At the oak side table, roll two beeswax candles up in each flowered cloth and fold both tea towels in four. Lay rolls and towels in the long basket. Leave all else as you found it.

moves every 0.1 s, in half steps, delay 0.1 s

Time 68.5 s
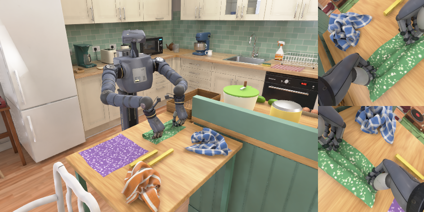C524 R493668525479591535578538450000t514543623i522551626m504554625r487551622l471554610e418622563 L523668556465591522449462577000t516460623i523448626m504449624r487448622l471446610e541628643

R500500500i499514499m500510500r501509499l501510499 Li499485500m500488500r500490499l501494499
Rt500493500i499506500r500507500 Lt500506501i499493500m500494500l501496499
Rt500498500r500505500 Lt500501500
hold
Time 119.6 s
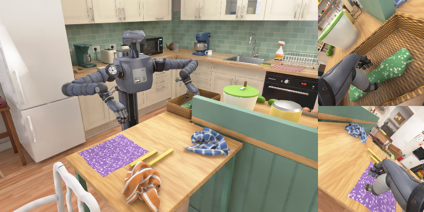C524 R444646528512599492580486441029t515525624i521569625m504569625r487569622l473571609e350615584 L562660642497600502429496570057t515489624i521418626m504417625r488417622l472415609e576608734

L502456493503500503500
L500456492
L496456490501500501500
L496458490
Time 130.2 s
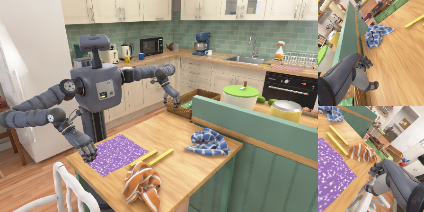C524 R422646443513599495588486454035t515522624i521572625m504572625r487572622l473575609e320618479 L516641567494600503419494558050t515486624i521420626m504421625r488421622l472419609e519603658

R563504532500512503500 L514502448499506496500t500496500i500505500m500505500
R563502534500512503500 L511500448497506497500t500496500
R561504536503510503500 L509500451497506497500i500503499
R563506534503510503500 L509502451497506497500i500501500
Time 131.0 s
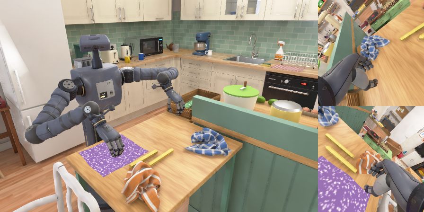C524 R449649457506600496579492440038t515520624i521573625m504573625r487574622l473576609e353635472 L521642545499600501424498565038t515480624i521427626m504427625r488426622l472424609e523605639

R561512533503508503500 L504504449497504497500
R560514531503508503500 L504504449496504496500
R560516531503510503500 L503508451496504496500
R558520533503510503500 L500510450497504497500
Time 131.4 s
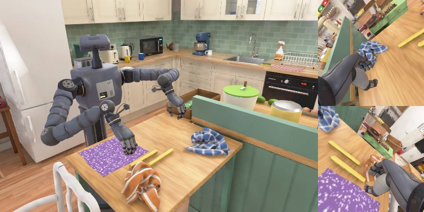C524 R465652465503600498574496433038t515520624i521573625m504573625r487574622l473576609e374638474 L522643532501600499427502568038t515480624i521427625m504427625r488426622l472424609e524605626

R557526531503508503500 L500512450497504497500
R552534528503506503500 L500512450496502496500
R536542521501504501500 L499510455496502496500
R521546513 L498508460497502497500
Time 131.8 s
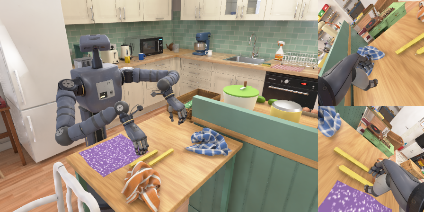C524 R476657471500600500570500429038t515520624i521573625m504573625r487574622l473576609e384640477 L522646522503600497428504569038t515480624i521427625m504427625r488426622l472424609e523607619

R510540507500502500500e500512506 L498508469
R503530503 L496506479499500499500
R500514500 L499502490
hold
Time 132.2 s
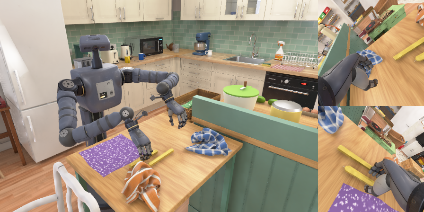C524 R479666473500600500569500428038t515520624i521573625m504573625r487574622l473576609e386643479 L522647515505600496429506570038t515480624i521427625m504427625r488426622l472424609e522608613

hold
hold
R499500499
R499504499
R500510500
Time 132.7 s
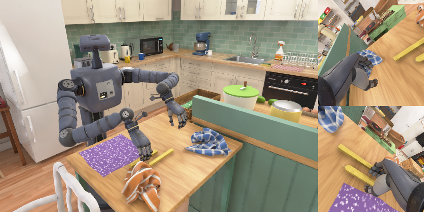C524 R479667473500600500569500428038t515520624i521573625m504573625r487574622l473576609e385643479 L522647514505600496429507570038t515480624i521427625m504427625r488426622l472424609e522608613

R500516500
R500518500
R500512500
R500504500
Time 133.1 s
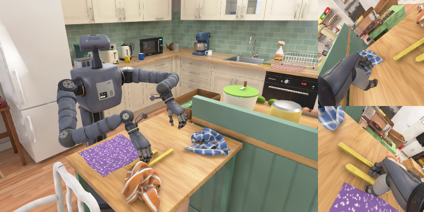C524 R479670473500600500569500428038t515520624i521573625m504573625r487574622l473576609e385645479 L522647514505600496429507570038t515480624i521427625m504427625r488426622l472424609e522608613

hold
R500500500
hold
Rt500509500i500492500m500492500r500491500l500492500
Rt500512500i500489500m500488500r500488500l500489500
Rt500512500i500488500m500488500r500487500l500489500
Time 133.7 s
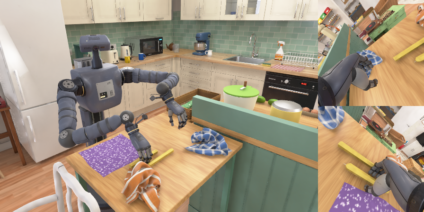C524 R479670473500600500569500428029t515525624i521569625m504569625r487569622l472571610e385645479 L522647514505600496429507570038t515480624i521427625m504427625r488426622l472424609e522608613

Rt500502500i500499500m500499500r501495500
Rt501508497i500499499m500501499
Rt501515495i499496498m500500498
Rt501517494i499493497m500497498
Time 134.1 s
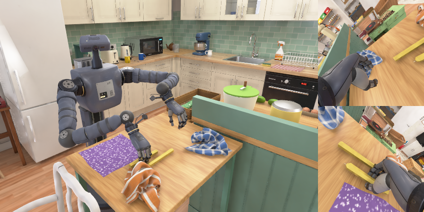C524 R479670473500600500569500428021t515528625i521565625m504565625r488562622l472563609e385645479 L522647514505600496429507570038t515480624i521427625m504427625r488426622l472424609e522608613

Ri499490497m501494498r500496499
Rt500514496i500489497r500496498l500499500
Rt499513496
Rr500497499
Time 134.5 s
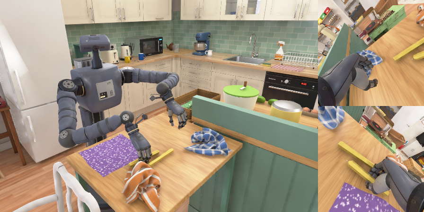C524 R479671473500600500569500428017t516532623i521565625m504564625r487561622l472562609e385645479 L522647514505600496429507570038t515480624i521427625m504427625r488426622l472424609e522608613

Rt499514496i500491498r500499500
hold
R500494500
R500484500500498500500
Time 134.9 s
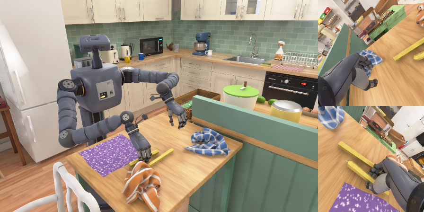C524 R479671473500600500569500428017t516531624i521564625m504563625r487562622l472562609e385645479 L522647514505600496429507570038t515480624i521427625m504427625r488426622l472424609e522608613

R497472503
R493464504m500497499r500497499
R484466507501498499500
R469478508
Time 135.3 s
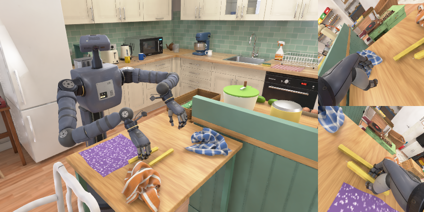C524 R478664473500600500570500429017t516531624i521564625m504563625r487562622l472562609e384643478 L522647514505600496429507570038t515480624i521427625m504427625r488426622l472424609e522608613

R459488509501496501500
R455494507
R456496509500498500500 L497500494
R456496509500498500500 L493500484
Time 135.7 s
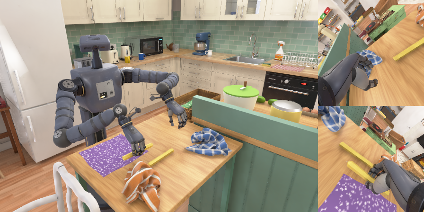C524 R469662475500600500572500430017t516531624i521564625m504563625r487562622l472562609e376643476 L522647514505600496429507570038t515480624i521427625m504427625r488426622l472424609e522608612

R456498509500496500500 L490502471
R456498509 L486502461501502501500
R456498509501498501500 L483504456e489492456
R457498513e461492493 L482506454500500503500
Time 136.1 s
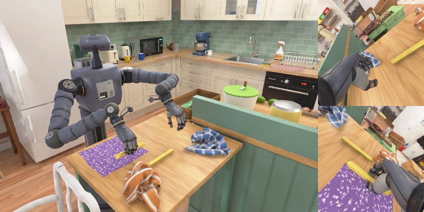C524 R459661477500600500573500432017t516531624i521564625m504563625r487562622l472562609e367644475 L519648507504600496429505571038t515480624i521427625m504427625r488426622l472424609e520608604

R457500516500498500500 L482506454
R458502517 L480508456501500501500
R460504519500498500500 L479510457501500501500
R460504519t498514496r501497499 L479510457501500501500
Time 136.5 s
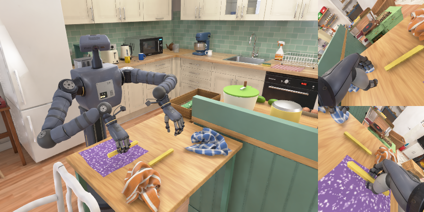C524 R450661481501600500574500433017t516531624i521564625m504563625r487562622l472562609e358643475 L515650497502600497429504571038t515480624i521427625m504427625r488426622l472424609e516608594

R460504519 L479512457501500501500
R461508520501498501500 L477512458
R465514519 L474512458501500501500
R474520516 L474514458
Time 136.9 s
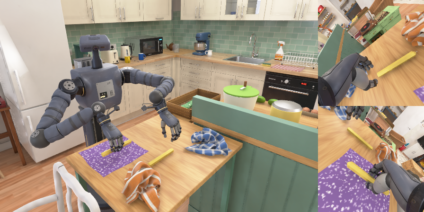C524 R441663485500600501575500434018t515531624i521564625m504563625r488562622l472562609e350642476 L509652488501600498429502571038t515480624i521427625m504427625r488426622l472424609e510609584

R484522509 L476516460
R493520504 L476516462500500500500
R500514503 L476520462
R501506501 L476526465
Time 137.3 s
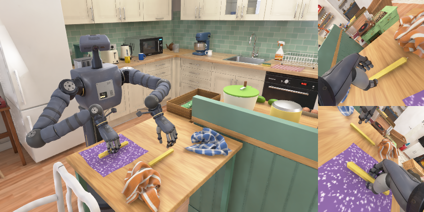C524 R438667487500600501575500434018t515531624i521564625m504563625r488562622l472562609e347643477 L504655480501600499429501571038t515480624i521427625m504427625r488426622l472424609e505611577

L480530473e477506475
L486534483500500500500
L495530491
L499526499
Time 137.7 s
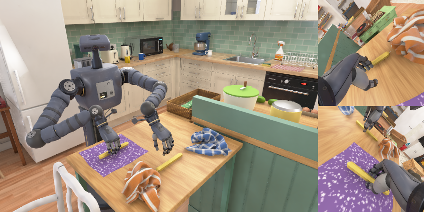C524 R438668487500600501575501434018t515531624i521564625m504563625r488562622l472562609e347644477 L500663474500600500429500571038t515480624i521427625m504427625r488426622l472424609e499614571

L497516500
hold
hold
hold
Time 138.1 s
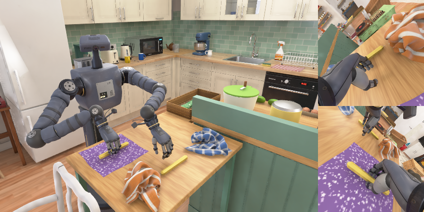C524 R438668487500600501575501434018t515531624i521564625m504563625r488562622l472562609e347644477 L499666473500600500429501571038t515480624i521427625m504427625r488426622l472424609e499615571

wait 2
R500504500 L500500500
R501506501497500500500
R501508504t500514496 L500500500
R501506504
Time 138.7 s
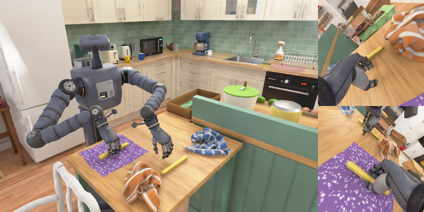C524 R438669488500600500575500434018t515531624i521564625m504563625r488562622l472562609e347644478 L499666473500600500429501571038t515480624i521427625m504427625r488426622l472424609e499615571

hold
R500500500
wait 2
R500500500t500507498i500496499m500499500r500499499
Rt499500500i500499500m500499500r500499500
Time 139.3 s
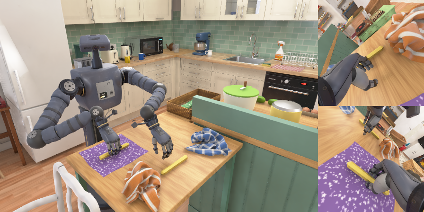C524 R439670488500600500575500434018t515531624i521564625m504564625r488562622l472562609e347644478 L499666473500600500429501571038t515480624i521427625m504427625r488426622l472424609e499615571

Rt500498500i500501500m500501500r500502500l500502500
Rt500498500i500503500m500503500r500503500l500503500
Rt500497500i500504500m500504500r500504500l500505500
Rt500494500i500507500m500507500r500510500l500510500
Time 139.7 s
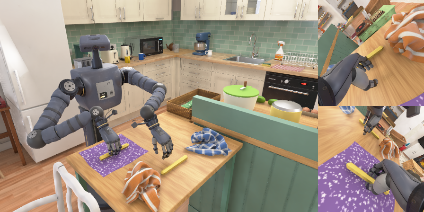C524 R439670488500600500575500434024t515528624i521567625m504566625r488565622l472565609e347644478 L499666473500600500429501571038t515480624i521427625m504427625r488426622l472424609e499615571

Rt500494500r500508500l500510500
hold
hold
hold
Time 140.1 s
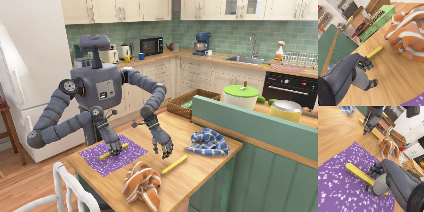C524 R439670488500600500575500434035t515522624i521572625m504572625r488573622l472575610e347644478 L499666473500600500429501571038t515480624i521427625m504427625r488426622l472424609e499615571

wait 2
R500488500500498500500 L503494497
R499474499 L507488493
R496460493500498500500 L510482490499500499500
R493454484500496500500 L514478489
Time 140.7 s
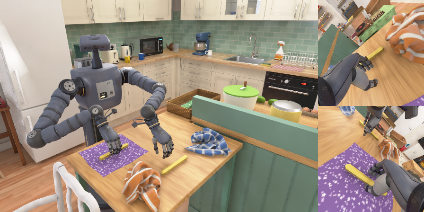C524 R438666487500600500576500435035t515522624i521572625m504572625r488573622l472575610e347642477 L500664472501600499429501571038t515480624i521427625m504427625r488426622l472424609e498614570

R487460468500494500500 L519478485499498499500
R480474456500494500500 L520480484
R477482450500494500500 L519482482497500497500
R476488448500492500500 L520486481
